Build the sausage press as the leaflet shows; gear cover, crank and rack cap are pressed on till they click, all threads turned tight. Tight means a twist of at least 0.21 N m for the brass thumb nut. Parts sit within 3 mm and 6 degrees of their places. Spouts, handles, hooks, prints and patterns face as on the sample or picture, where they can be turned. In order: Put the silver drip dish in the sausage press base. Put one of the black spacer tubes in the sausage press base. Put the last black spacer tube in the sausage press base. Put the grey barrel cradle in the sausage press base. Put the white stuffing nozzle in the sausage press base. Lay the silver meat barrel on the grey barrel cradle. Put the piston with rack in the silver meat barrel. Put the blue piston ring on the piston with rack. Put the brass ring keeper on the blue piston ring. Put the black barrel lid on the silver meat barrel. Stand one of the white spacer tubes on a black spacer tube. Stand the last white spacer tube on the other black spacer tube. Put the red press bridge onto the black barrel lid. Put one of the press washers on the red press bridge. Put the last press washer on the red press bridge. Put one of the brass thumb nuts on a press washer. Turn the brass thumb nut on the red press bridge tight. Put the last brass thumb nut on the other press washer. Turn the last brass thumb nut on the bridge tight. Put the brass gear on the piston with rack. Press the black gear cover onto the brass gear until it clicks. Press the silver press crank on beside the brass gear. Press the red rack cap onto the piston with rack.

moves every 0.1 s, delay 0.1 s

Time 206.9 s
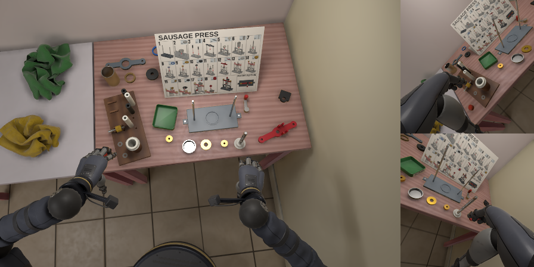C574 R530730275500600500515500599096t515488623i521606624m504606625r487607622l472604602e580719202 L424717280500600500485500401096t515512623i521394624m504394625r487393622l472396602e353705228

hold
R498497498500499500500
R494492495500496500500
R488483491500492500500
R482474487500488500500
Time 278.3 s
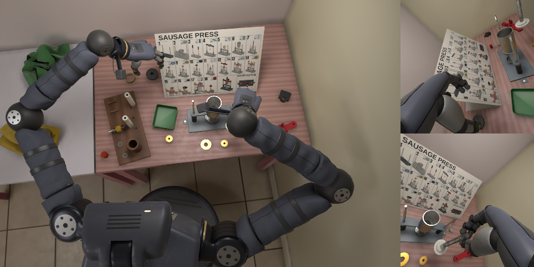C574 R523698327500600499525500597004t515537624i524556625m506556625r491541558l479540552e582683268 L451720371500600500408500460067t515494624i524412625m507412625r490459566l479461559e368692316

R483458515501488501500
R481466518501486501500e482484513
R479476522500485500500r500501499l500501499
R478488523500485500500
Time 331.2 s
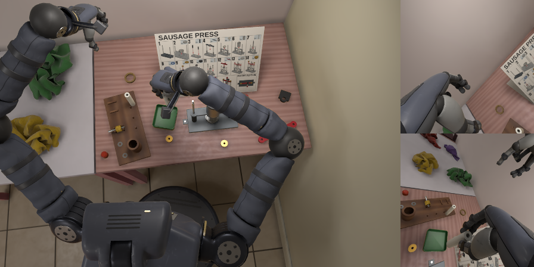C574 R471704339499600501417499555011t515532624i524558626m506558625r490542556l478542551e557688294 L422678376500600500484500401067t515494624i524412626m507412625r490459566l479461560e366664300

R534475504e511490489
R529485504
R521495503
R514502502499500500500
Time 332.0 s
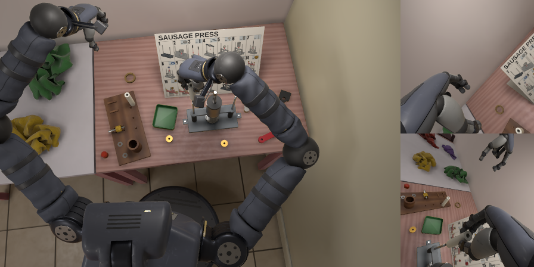C574 R490694341500600500417500555011t515532624i524558626m506558625r490543556l478542551e564686289 L422678376500600500484500401067t515494624i524412626m507412625r490459566l479461560e366664300

R501507499500500501500
R502513498499500503500
R502514499
R501511500
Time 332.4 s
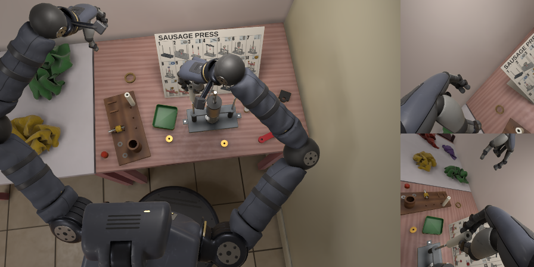C574 R490696341498600499417499555011t515532624i524558626m506558625r490543556l478542551e566688288 L422678376500600500484500401067t515494624i524412626m507412625r490459566l479461560e366664300

R500509500
R499506499
R500503500
hold
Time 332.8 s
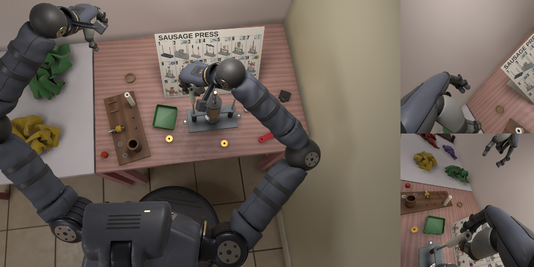C574 R490700341497600499417498555011t515532624i524558626m506558625r490543556l478542551e568691288 L422678376500600500484500401067t515494624i524412626m507412625r490459566l479461560e366664300

R500500500
hold
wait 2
R500506500
R500513500
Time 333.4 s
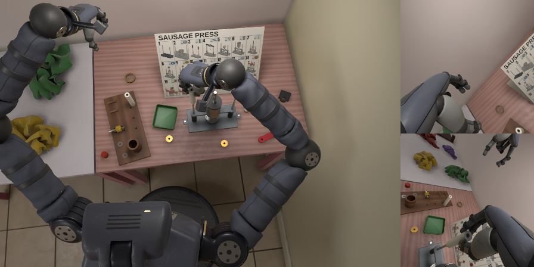C574 R490701341497600499417498555011t515532624i524558626m506558625r490543556l478542551e568691288 L422678376500600500484500401067t515494624i524412626m507412625r490459566l479461560e366664300

R501523500
R500531499e509514496
R500535499e509516496
R500535500500500501500e509518496
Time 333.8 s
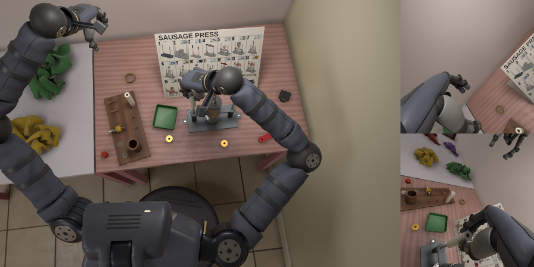C574 R490712341497600499417498555011t515532624i524558626m506558625r490543556l478542551e570696287 L422678376500600500484500401067t515494624i524412626m507412625r490459566l479461560e366664300

R500534500e507517497
R500530500
R500523499
R500517499
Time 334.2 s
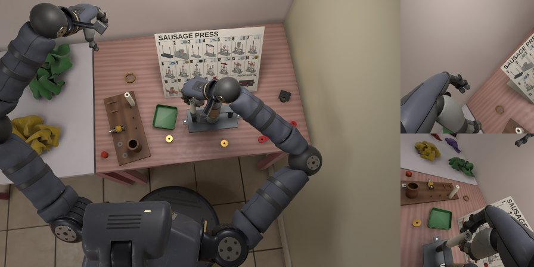C574 R490726341496600499417498555011t515532624i524558626m506558625r490543556l478542551e573704285 L422678376500600500484500401067t515494624i524412626m507412625r490459566l479461560e366664300

R500511500
R500507500
R500504500
hold
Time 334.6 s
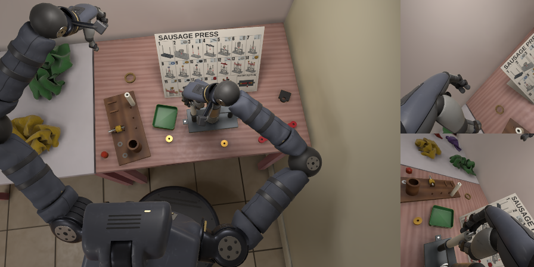C574 R490730341496600499417498555011t515532624i524558626m506558625r490543556l478542551e574706285 L422678376500600500484500401067t515494624i524412626m507412625r490459566l479461560e366664300

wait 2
Rt501507498i499496499m500497499
Rt500501500i500499500m500499500
Rt500498500i500501500m500501500
Rt500497500i500503500m500503500
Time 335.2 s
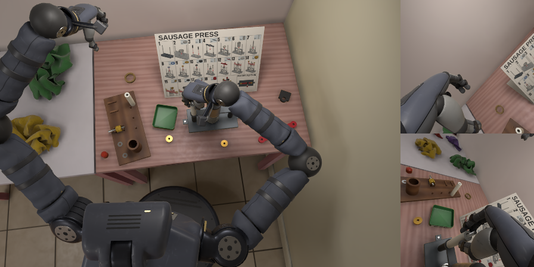C574 R490730341496600499417498555013t515531625i524559626m506558626r490543556l478542551e574706285 L422678376500600500484500401067t515494624i524412626m507412625r490459566l479461560e366664300

Rt500497500i500504500m500504500
Rt500493500i500510500m500510500r500499502l500499501
Rt500487500i500515500m500515500r500496504l501497503
Rt500490500r500499505l500499504
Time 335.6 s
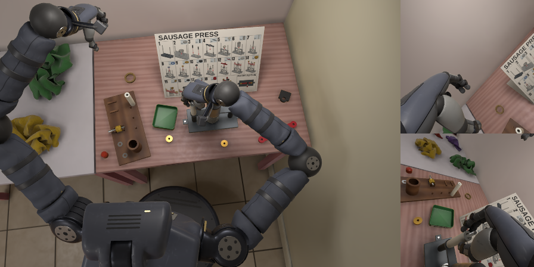C574 R490730341496600499417498555026t515525625i524566626m506566626r490543557l478541551e574706285 L422678376500600500484500401067t515494624i524412626m507412625r490459566l479461560e366664300

Rr500499503l500499503
Rt500499500m501503500r500501504l500500506
hold
Rr500501503
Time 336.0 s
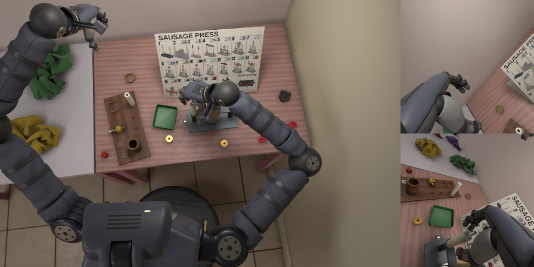C574 R490730341496600499417498555044t515517624i524576626m506576626r490541562l478539557e574706285 L422678376500600500484500401067t515494624i524412626m507412625r490459566l479461560e366664300

Rr500500502
hold
Rr500499501
Rr500499501
R498498497
R495494491r500499501
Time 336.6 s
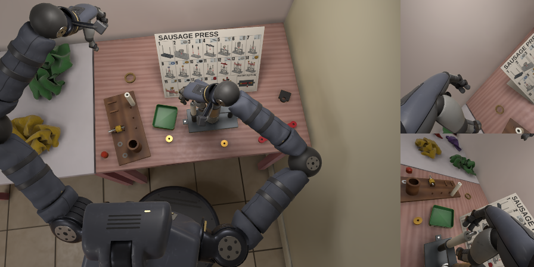C574 R490730341496600499417498555044t515517625i524576626m507577626r490541565l478540559e574706285 L422678376500600500484500401067t515494624i524412626m507412625r490459566l479461560e366664300

R488489486
R480487484500501499500
R470490491500503499500
R460496502500504499500e474486520
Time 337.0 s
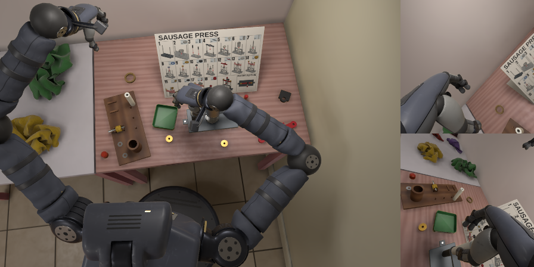C574 R483726335497600499417498556044t515517625i524576626m507577626r490540566l478540559e573703286 L422678376500600500484500401067t515494624i524412626m507412625r490459566l479461560e366664300

R453500511500505499500e464486525
R449502515500506499500e457486526
R447504516501506499500
R448506516501506499500
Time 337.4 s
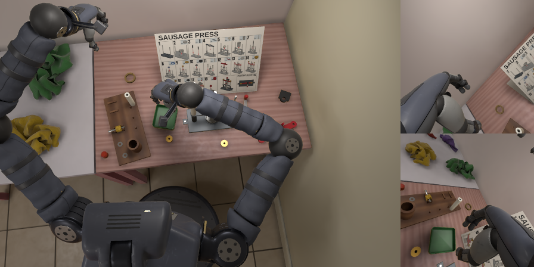C574 R463726341499600498422500562044t515517625i524576626m507577626r490540566l478540559e558697296 L422678376500600500484500401067t515494624i524412626m507412625r490459566l479461560e366664300

R450510518501505499500
R452515520501504500500
R455521522501503500500
R459526523501502500500e456508510
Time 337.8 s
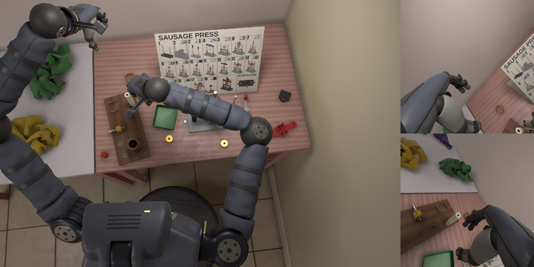C574 R442731349500600499426501568044t515518625i524576626m507577626r490540566l478540559e537696305 L422678376500600500484500401067t515494624i524412626m507412625r490459566l479461560e366664300

R464526522
R471523519
R479518514
R486513510501501500500
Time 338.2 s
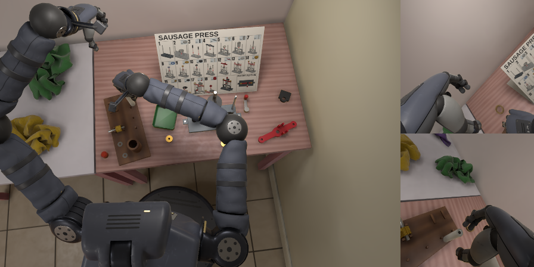C574 R427742358500600499427501568044t515518625i524576626m507577626r490540566l478540559e518702309 L422678376500600500484500401067t515494624i524412626m507412625r490459566l479461560e366664300

R492507505
R497502502
hold
hold
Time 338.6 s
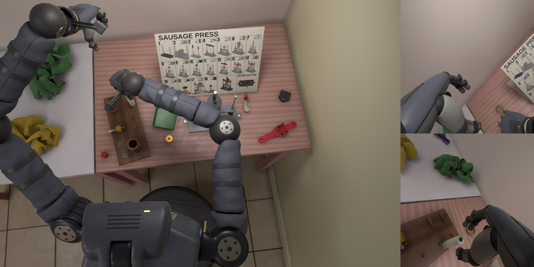C574 R425744359501600500428501569044t515518625i524576626m507577626r490540566l478540559e515703309 L422678376500600500484500401067t515494624i524412626m507412625r490459566l479461560e366664300

R500505501t500505500i500494500m500495500
R500509501m500494500
R500514500t500505500i500493500m500494500
R501516500t500505500i500493500m500494500
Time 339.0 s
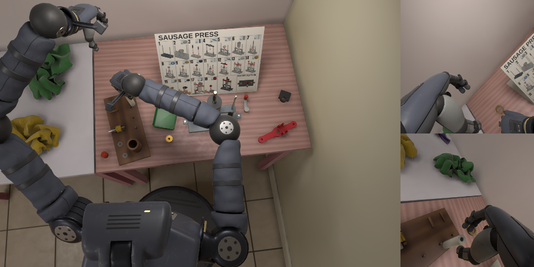C574 R425747360500600500428500569034t515522625i524570626m507571626r490540566l478540559e515705309 L422678376500600500484500401067t515494624i524412626m507412625r490459566l479461560e366664300

R501513500t500504500i500493500m500494500
R500509500500500501500t500505500i500493500m500494500
Rt500505500i500493500m500494500
Rt500505500i500493500m500494500
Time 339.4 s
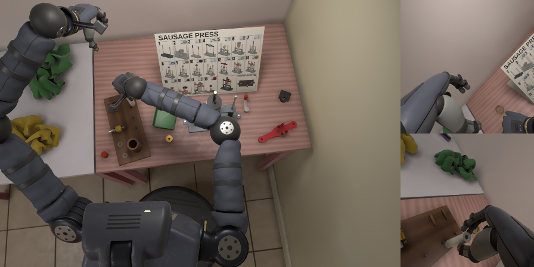C574 R425752360500600500428500569020t515527625i524562626m507564626r490540566l478540559e516707310 L422678376500600500484500401067t515494624i524412626m507412625r490459566l479461560e366664300

Rt500505500i500493500m500494500
Rt500503499i500494499m500494499
Rt500500499i499498499m500494500
Rt501507498i499495498m500498498
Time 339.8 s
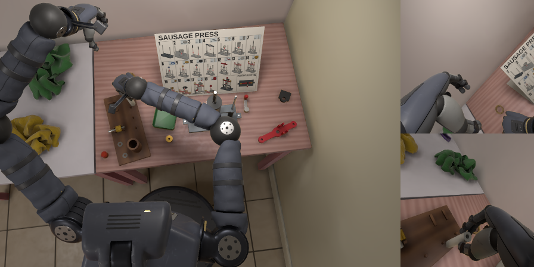C574 R425752360500600500428500569014t515528625i524557626m507558626r490540566l478540559e516707310 L422678376500600500484500401067t515494624i524412626m507412625r490459566l479461560e366664300

Rt501514497i499494498m499497498r500501498l501500498
R500499499t502517496i499492498m499496497r500500497
R500492499t501513497i498493498r500500497l501500497
R502484500t502511497i498492497r500500497
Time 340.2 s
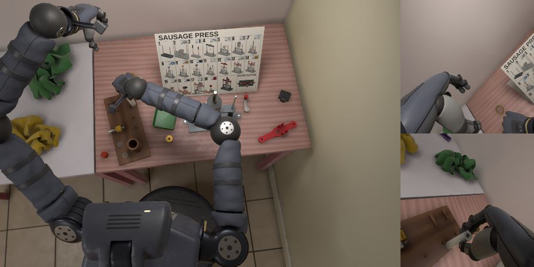C574 R425751360500600500428500569011t514531624i525557626m506558625r490540564l479540558e516707310 L422678376500600500484500401067t515494624i524412626m507412625r490459566l479461560e366664300

R510479500r500500497l501500498
R520477499i498492497r500500497l500500498e517486499
R532475497e530484497
R541473496t503511497r500500497l500500498
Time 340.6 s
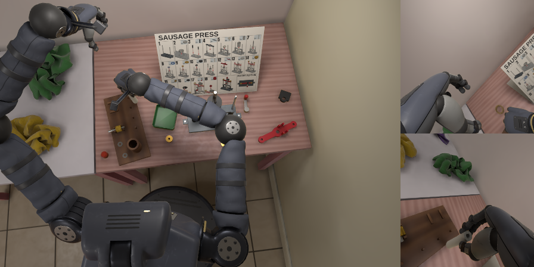C574 R430742359500600500428500569011t514531624i525556626m506558625r490540561l479540555e519703309 L422678376500600500484500401067t515494624i524412626m507412625r490459566l479461560e366664300

R546472496l500501498
R547472497t504513497i497491497m500494498r500501497l500501498
R546471497t504515496i497490497l500501498
R546471496i497490496m500494497e535488487
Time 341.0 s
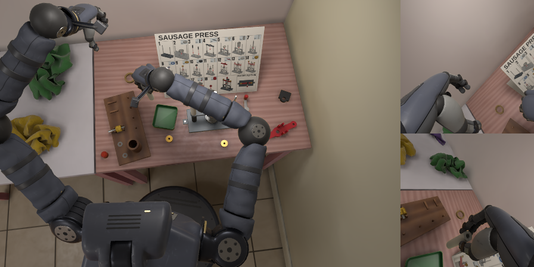C574 R452729357499600500428499569011t514531624i524557626m506558625r490541557l478541552e540697305 L422678376500600500484500401067t515494624i524412626m507412625r490459566l479461560e366664300

R546472496r499501499l500501499
R546471496
R546472496
R546472497r500502499
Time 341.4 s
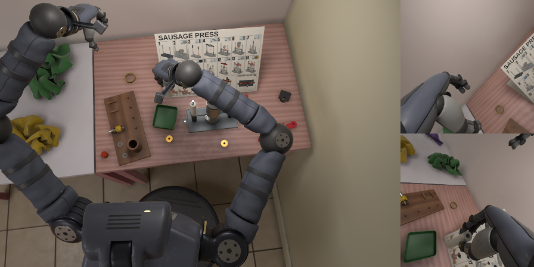C574 R469718356499600500428499569011t514531624i524557626m506558625r490541556l478542551e551694300 L422678376500600500484500401067t515494624i524412626m507412625r490459566l479461560e366664300

R546472497e525491483
R547471497e523491483
R547471496e521492483
R546472496e518494485
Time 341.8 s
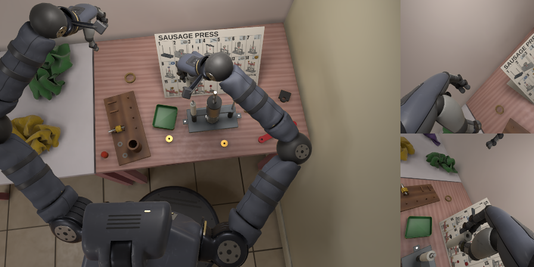C574 R489706354499600500428499569011t514531624i524557626m506558625r490543556l478542551e562691292 L422678376500600500484500401067t515494624i524412626m507412625r490459566l479461560e366664300

R545472497e516491484
R544474496
R543480493
R542487491
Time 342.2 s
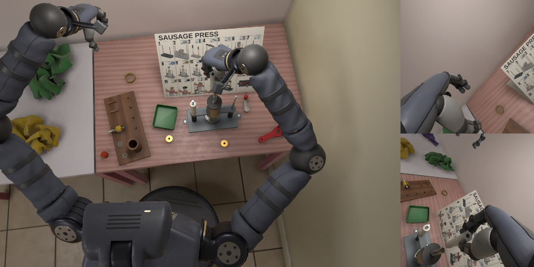C574 R511694351499600500428499569011t514531624i524557626m506558625r490543556l478542551e571688284 L422678376500600500484500401067t515494624i524412626m507412625r490459566l479461560e366664300

R539496489
R533501488
R523504490
R514502494
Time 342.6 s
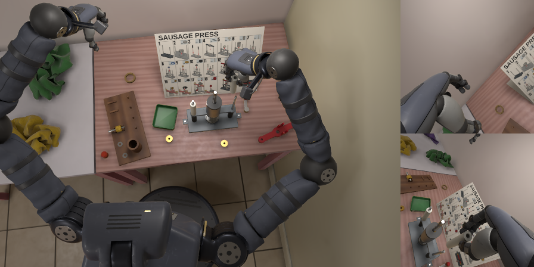C574 R525694346499600500428499569011t514531624i524557626m506558625r490543556l478542551e578691277 L422678376500600500484500401067t515494624i524412626m507412625r490459566l479461560e366664300

R506501497
R502500499
hold
hold
R500507499499500502500
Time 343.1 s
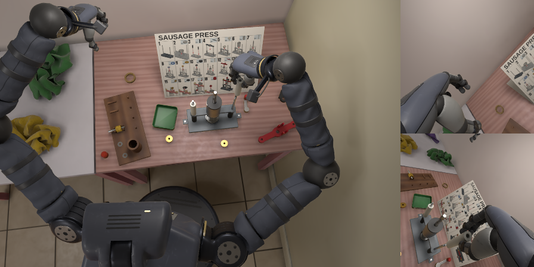C574 R527694346500600500428500569011t514531624i524557626m506558625r490543556l478542551e579692276 L422678376500600500484500401067t515494624i524412626m507412625r490459566l479461560e366664300

R501513499499500503500
R502514499500500503500
R502511500
R500509500e504504496
